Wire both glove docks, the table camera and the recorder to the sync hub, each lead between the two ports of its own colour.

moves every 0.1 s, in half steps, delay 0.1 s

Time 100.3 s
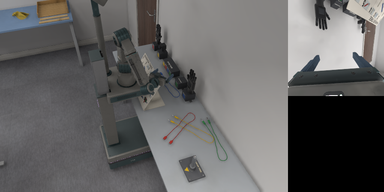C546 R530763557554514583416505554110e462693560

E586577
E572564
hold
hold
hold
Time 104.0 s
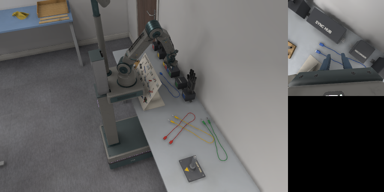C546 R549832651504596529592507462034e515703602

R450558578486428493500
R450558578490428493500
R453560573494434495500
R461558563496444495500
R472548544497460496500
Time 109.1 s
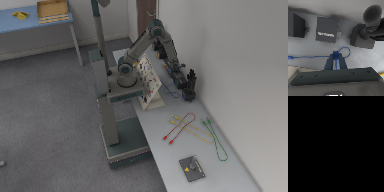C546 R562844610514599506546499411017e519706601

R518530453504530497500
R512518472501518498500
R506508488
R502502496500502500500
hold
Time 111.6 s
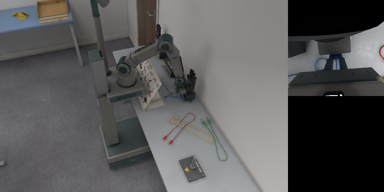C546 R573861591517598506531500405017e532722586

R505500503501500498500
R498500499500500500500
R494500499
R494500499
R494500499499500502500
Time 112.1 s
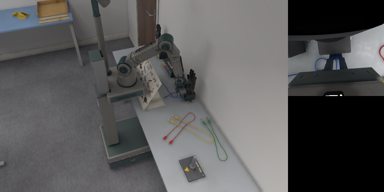C546 R573861591517598505531500405017e532721586

hold
R494500499
R500500500500500500500 B500500500
hold
hold
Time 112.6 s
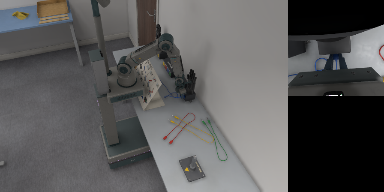C546 R573861591517598505531499405017e532721586

hold
R500500500500500500517
hold
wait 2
R498498499
R494482499
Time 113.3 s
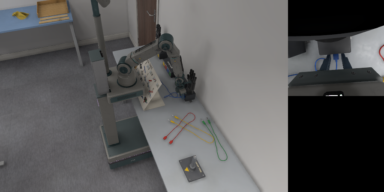C546 R573861591517598505531499405034e532721586

R491462500501498503500
R476446519500484504500
R461438545497464505500
R444448572495446506500
R435466590494434508500
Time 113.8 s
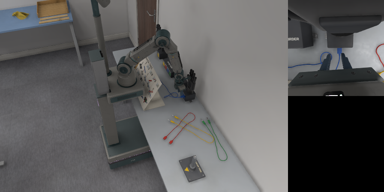C546 R567849596513599506546499411034e523710591

R432486604494428508500
R431496611495426506500
R429504614496428507500
R431508615497430505500
R433510616500428504500
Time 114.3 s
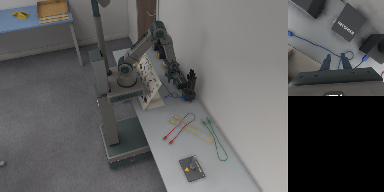C546 R549847624503600506591500458034e519707608

R430508617503428506500
R427506613506428505500
R427506611510428503500
R431506602512434499500
R439506586510444498500
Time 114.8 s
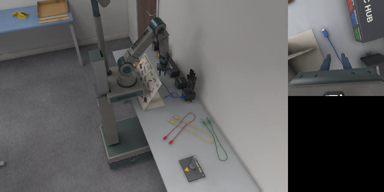C546 R531849654494599509597504522034e519709621

R452504561508460497500
R468502540505474498500
R485500519504488500500
R496500507
hold
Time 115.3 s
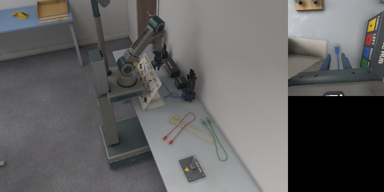C546 R522850666492599513588501548034e518710626

hold
R500516500
R502534501
R504550502499498497500
R504554502
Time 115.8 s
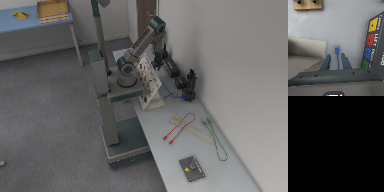C546 R522854666492599513588501548034e521715631

R499550502
R500540500
R502532501
R501526503
R499520502
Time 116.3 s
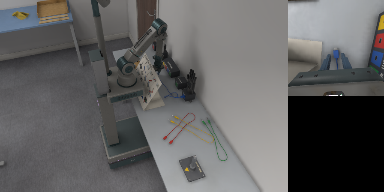C546 R522866666493599513588500548034e524723639

R498512499
hold
hold
R500502500500500500466
hold
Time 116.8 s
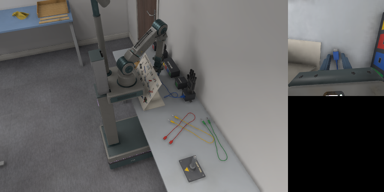C546 R522867667493599513588500548034e524724640

hold
hold
R503498499
R503490499
R501478498
R499468497
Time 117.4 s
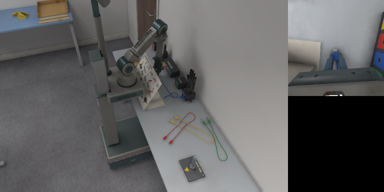C546 R522866666493599513588500548017e524722639

R500470500
hold
R500496500
hold
hold
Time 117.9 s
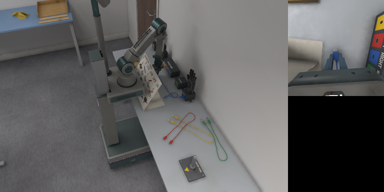C546 R522862666493599513588500548017e523719636

R504488500500508500500
R508478502499518497500
R513474500497532496500
R518476500496546495500
R522480500496556495500
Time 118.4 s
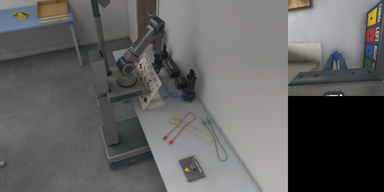C546 R525857666498599512596498528017e517714637

R521482502496560495500
R521484502497560496500
R521484502496560498500
R521486499496560498500
R522486500498560499500
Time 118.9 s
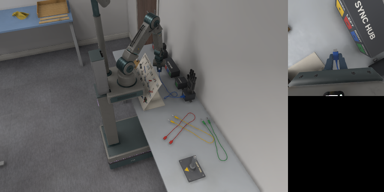C546 R531853667507599508596495474017e508711643

R526484502501560498500
R529484501504560497500
R530482502505560498500
R532482503506560497500
R532482503507560499500
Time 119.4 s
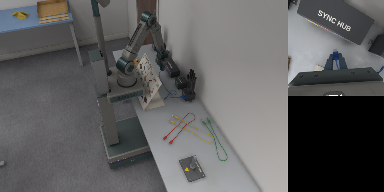C546 R538848667513599506568495427017e503709646

R529482504507558499500
R526484502506550501500
R520490501504540500500
R512494499503526499500
R506498501503514499500
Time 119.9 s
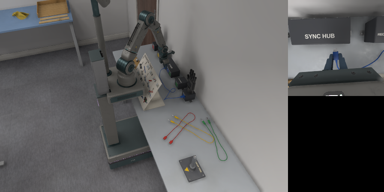C546 R544845668515599505533499406017e500708648

hold
R502500501500502500500
hold
hold
hold
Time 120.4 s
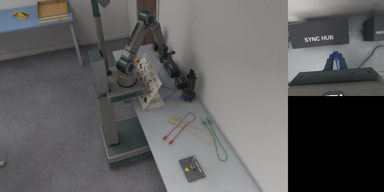C546 R544845668515599505531500405017e500708648

hold
R496516507
R493534514
R492548520
R491550522501502503500
R491550522
